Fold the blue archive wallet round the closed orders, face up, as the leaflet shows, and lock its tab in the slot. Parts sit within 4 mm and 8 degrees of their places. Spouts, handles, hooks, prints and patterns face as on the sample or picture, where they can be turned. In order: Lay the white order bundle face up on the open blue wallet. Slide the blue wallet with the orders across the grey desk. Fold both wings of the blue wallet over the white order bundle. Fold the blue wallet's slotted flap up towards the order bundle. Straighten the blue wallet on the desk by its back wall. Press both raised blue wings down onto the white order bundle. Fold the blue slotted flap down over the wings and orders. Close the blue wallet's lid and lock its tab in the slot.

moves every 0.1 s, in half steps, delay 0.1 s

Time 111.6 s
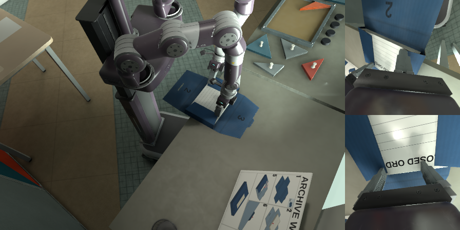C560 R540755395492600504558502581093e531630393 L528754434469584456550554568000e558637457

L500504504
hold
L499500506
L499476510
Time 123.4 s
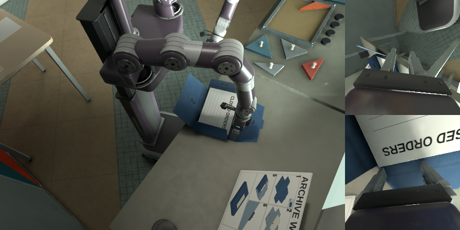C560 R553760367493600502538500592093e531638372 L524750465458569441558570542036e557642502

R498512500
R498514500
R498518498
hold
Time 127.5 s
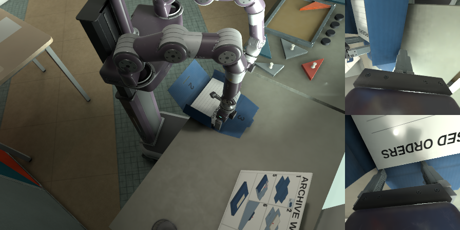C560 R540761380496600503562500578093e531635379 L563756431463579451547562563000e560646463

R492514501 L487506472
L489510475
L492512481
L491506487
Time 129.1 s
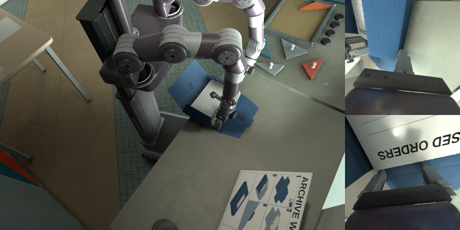C560 R540761380496600504562500578093e531634379 L563756429463579451548561563000e560646463

R493452493510498497500 L506496519
R489442489519498494500 L500496516
R488442482525500489500 L496498514
R485444476530500485500 L492498515
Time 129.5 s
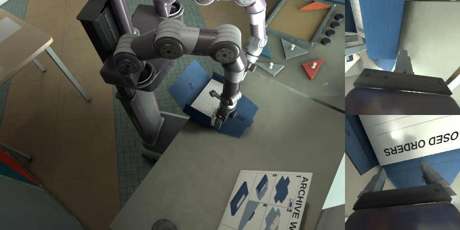C560 R539751378498599513561491578093e524624372 L565756433463579451548561563000e561646466

R473450473530500481500 L476496529
R461456473528502481500 L456494547
R450468494522502484500 L446492552
R445482522515500490500 L444492548
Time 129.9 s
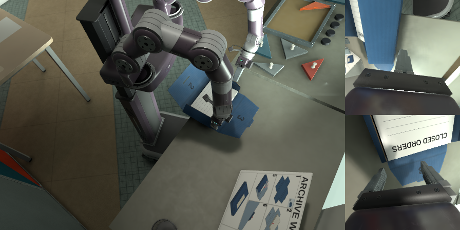C560 R531740373513593535559465572093e510619360 L558755441464579451548561563000e561642472

R460488536509500493500 L442490546
R481490538 L438490547500502500510
R505492541 L434490549498502500508
R523496543 L425492552496504502509
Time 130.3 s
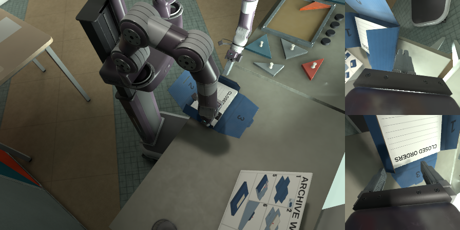C560 R527738379516591538558460571093e506617364 L547753450464579451548561563010e561638481

R529504542498498504500 L421494551490510501500
R526514539493498505500 L418494549482516498510
R522522537489500507500 L427496538480518498500
R522528535487500509500 L439498525482516498507
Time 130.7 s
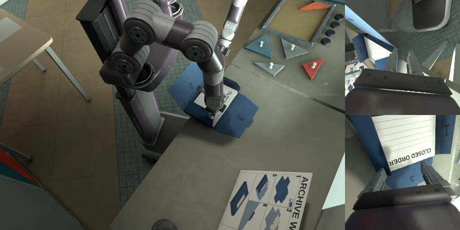C560 R533740388513593535559464573093e512619373 L531752461460574446553566553029e559641495

R521534529484498512500 L452502513486514496500
R516538522482498512500 L466506502490510497500
R509526513487498509500 L480506498494506499500
R502510504 L490502497
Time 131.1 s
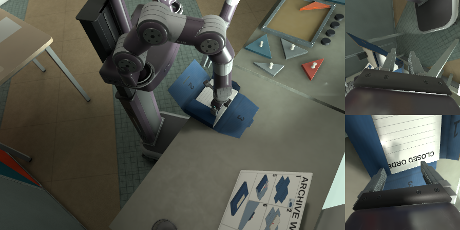C560 R537748394504597524561479577094e521624382 L522753464457570443559570541036e557645500

hold
hold
R498498500 L496498500
hold
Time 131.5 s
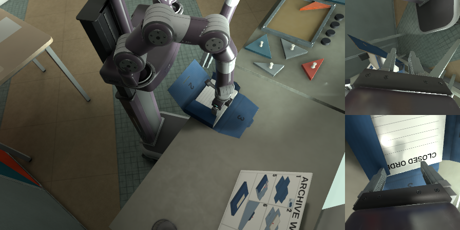C560 R537748395503597523560480577093e521624383 L521753463457569443559570541036e557645500

hold
hold
hold
R504510502489498507500 L493498493
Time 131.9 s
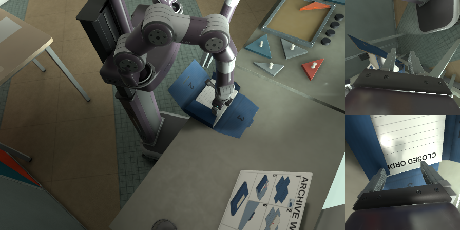C560 R538748395503597523560480577093e521624383 L521753464457569443559570541036e557645501

R511520505478496514500 L485496488
R511524507476496513500 L486496484500498500500
R511522509480498512500 L488496484
R511520505485498506500 L488494482
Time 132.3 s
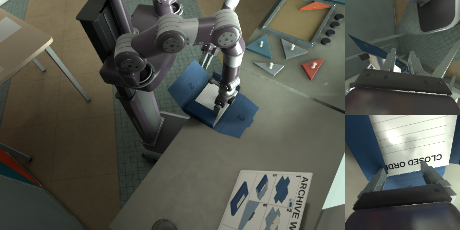C560 R540753396492599508559498580094e531627392 L519753461457570442558570541036e558645498

R506518499492500501500 L492486479
R502512498 L501480476498500498505
R500508498 L515478476496502498500
L529482475492506497509
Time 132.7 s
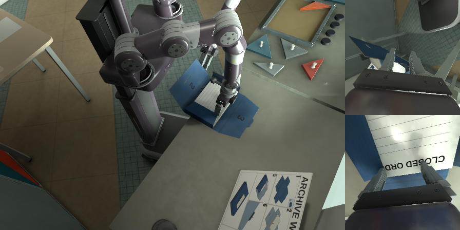C560 R540755397492600504559501581093e532630394 L519749456457569442559570540041e559642493

R500508498498500502500 L539488476488510497500
L539498480485512494510
L536510482483514492500
R500508498 L532518484483512492511
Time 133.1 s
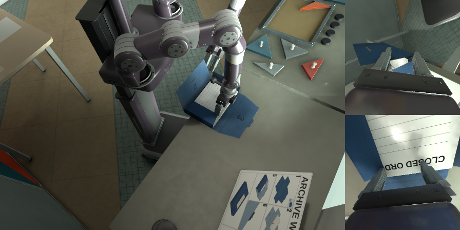C560 R541755397492600504559501581093e532630394 L528749452454565439565571527059e560643488

L528520487485510492500
L519516490489508495500
L509508495
L502502498
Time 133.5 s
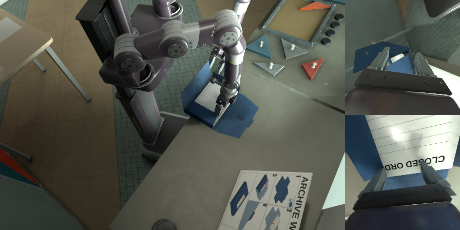C560 R541755397492600504559501581093e532630394 L532752450453561437569571517070e560648487

hold
hold
L495498489
R500510498 L490498481500502498500
L489496477
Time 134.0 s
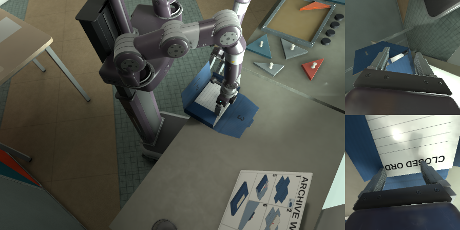C560 R541755397492600504559501581093e532630394 L531752449453562437569570517070e560648485

L490494479
L494494481
L494492481500500502503
L496492483
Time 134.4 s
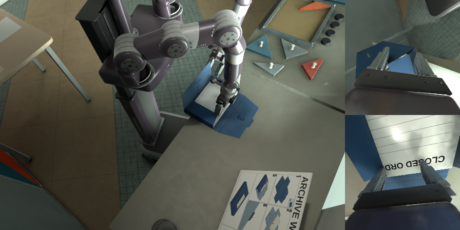C560 R541755397492600504559501581093e532630394 L530751445453562437570570517070e561647481

L497494488
L499496492
hold
hold
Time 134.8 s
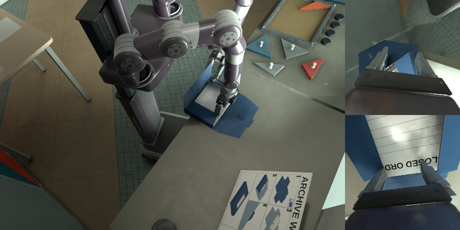C560 R541755397492600504559501581093e532630394 L529750443453562437570570517073e561646479

hold
L498498496
L497498490
L498500486500498500496
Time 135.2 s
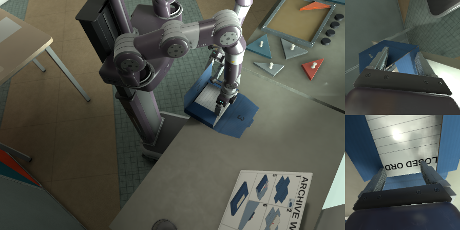C560 R541755397492600504559501581093e532630394 L529750442453562437570570517073e561646479

L501500488
L505500491500500500496
L507502491
L507502491
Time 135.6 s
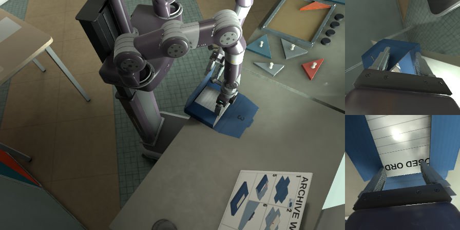C560 R541755397492600504559501581093e532630394 L530750441454562437570569517065e561646477

L509502491498500502493
L509504491
R500500498500500500500 L496500498500500500500
hold
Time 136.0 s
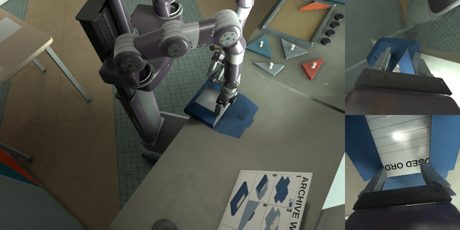C560 R541755397492600504559501581093e532630394 L532751440454562437570570517059e561646477

hold
hold
hold
hold
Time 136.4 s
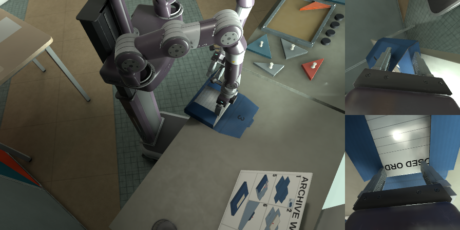C560 R541755397492600504559501581093e532630394 L532750440454562437570570517059e561646477

L496500498
R498502498 L498500496500500502500
R498506498 L503502492
R498510498 L509504489500500502500
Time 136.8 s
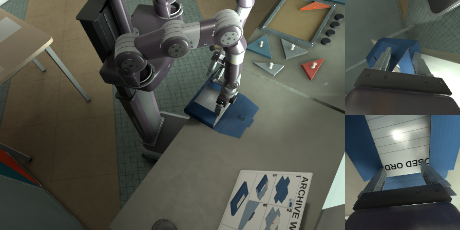C560 R541755397492600504559501581093e532630394 L532750440453562437569570517059e561646477

L514504486
L516504486
R498510498 L514504486
L509504489
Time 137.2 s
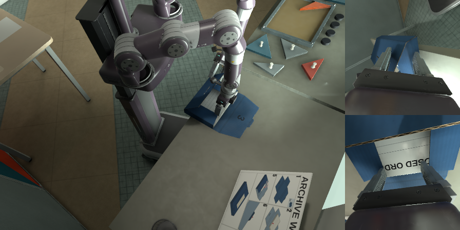C560 R541755397493600504559501581093e532630393 L535751438453561437569570517059e561647475

hold
hold
L498500496
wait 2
L497498506517484512500
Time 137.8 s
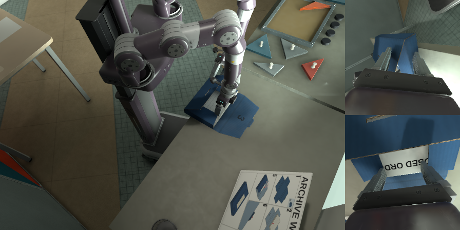C560 R541755397493600504559501581093e532630393 L536751437453561437569570517059e561647474

L494496515534468522500
L493496521543458527500
L493494523547452532500
L490492517545448531500
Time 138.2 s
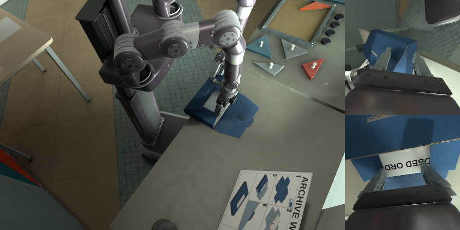C560 R541755397493600504559501581093e532630394 L534750442458571443540570559059e561641475

L487492511543446531500
L485490506543444531500
L485490504541444531500
L486488500533452524500
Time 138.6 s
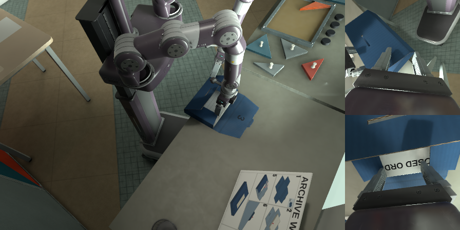C560 R541755397493600504559501581093e532630394 L531749443463578449500555584058e560635473

L487488494524464517479
L488488482513482510500
L488488468505496505472
L485490454
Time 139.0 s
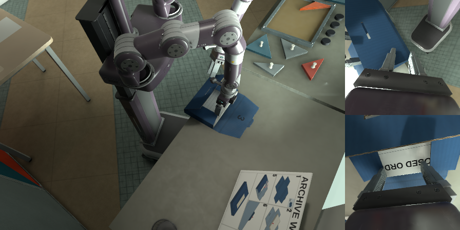C560 R541755397493600504559501581093e532630393 L529746440465581453481544588016e559631466

L484490446498500500485
L484492448498502498500
L485498456496508496500
L482506464486526486500
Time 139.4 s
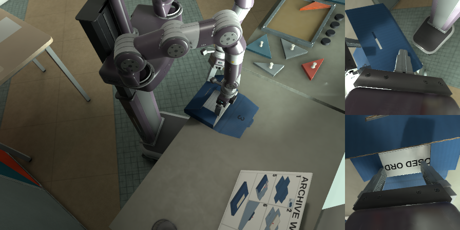C560 R541755397493600504559501581093e532630394 L525745429465581453484545588000e556630454

L481514474475544475500
L482520482469554470500
L484524486469554470500
L483524490473548473500
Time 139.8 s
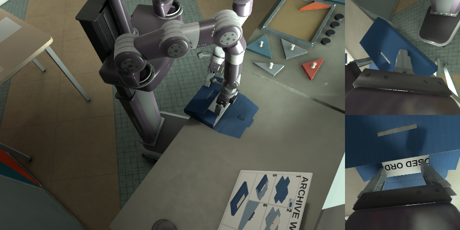C560 R541755397492600504559501581093e532630393 L521749425463578450530561573000e555636450

L487520494479540475500
L490512497488524484500
L494506499
hold
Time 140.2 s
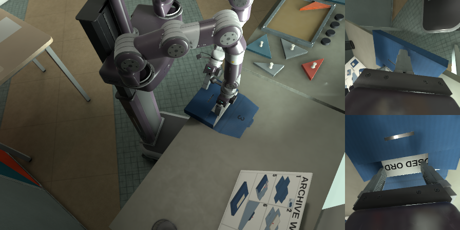C560 R541755397492600504559501581093e532630393 L520751424463577449546563562000e554639450

hold
R498498498 L496502498
R498488500500500500476 L494502497
R499488508498502496500
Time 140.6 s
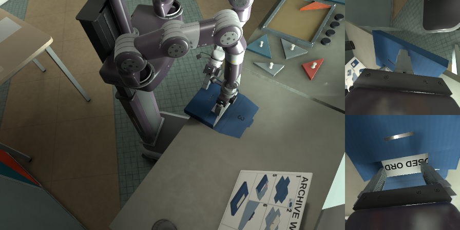C560 R541754397493600504559501581070e532629394 L520751424462577449546563562000e554639449

R501494512497502492500
R499502510
R498504504
R498506498
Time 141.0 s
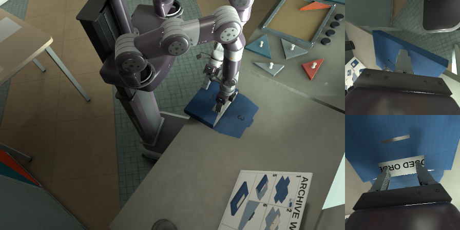C560 R541755399496600503559500580069e531628396 L520751424463578449546563562000e554639449

R498506498500500500512
R500504502
R501500506500500500523
R503500506
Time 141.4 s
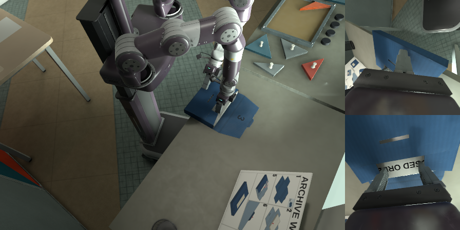C560 R542756399496600503559500580094e531629397 L520751424463578449546563562000e554639449

R503500506
hold
hold
R495500493
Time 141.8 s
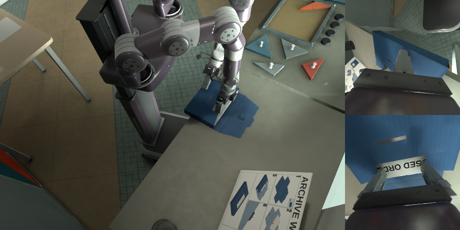C560 R542756400496600503559500580094e531630397 L520751424463578449546563562000e554639449

R489500487
R484500482
R482500480
R486500486
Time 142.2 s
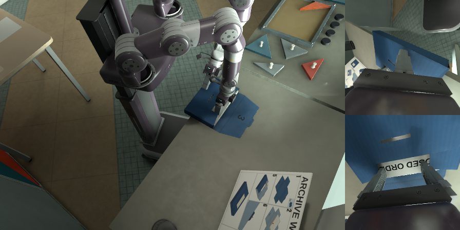C560 R541756397496600503559500581094e531629395 L520751424463577449546563562000e554639449

hold
hold
hold
R494502497 L496504500
R496506498
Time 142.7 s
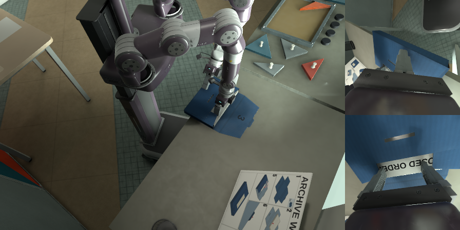C560 R540756397496600503559500581094e531629394 L520751424463577449546563562000e554639449

R496508498 L496506500
R496510498500502500500
R493512495
R487512494
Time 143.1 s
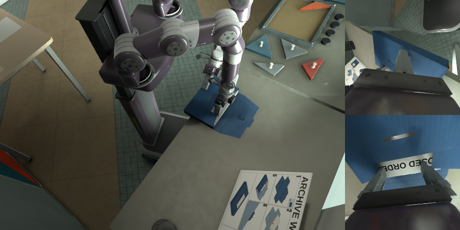C560 R540756397496600503560500580094e531629394 L520751424463577449546564562000e554639449

R483512494
R481510494 L496506498502500500500
R481510494
R484512496
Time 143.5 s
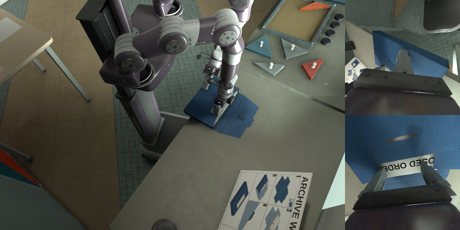C560 R539756396497600503560500580093e531629394 L520752424462577449546564562000e554639449

hold
hold
hold
R482510496
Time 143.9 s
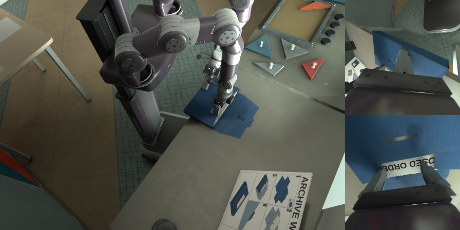C560 R539756396497600502560500580093e530629394 L520752424462577449546564562000e554639449

R480510496
R486508496
R492504497 L496504500
R498500500
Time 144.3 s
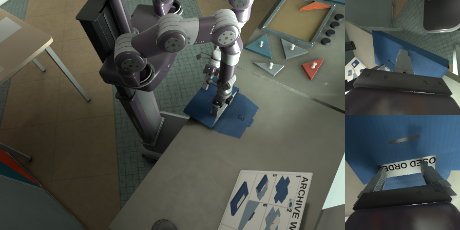C560 R538756396497600503560500580094e530629394 L520751424462577449546564562000e554639449

R502494500 L496502500
R508486503502500500500
R509482505506500501500
R511482505508500501500
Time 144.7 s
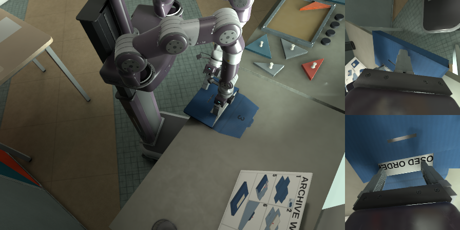C560 R540753396496600505560499580094e530627393 L520751424462577449546564562000e554639449

R509484505508500501500
R506490503
hold
hold
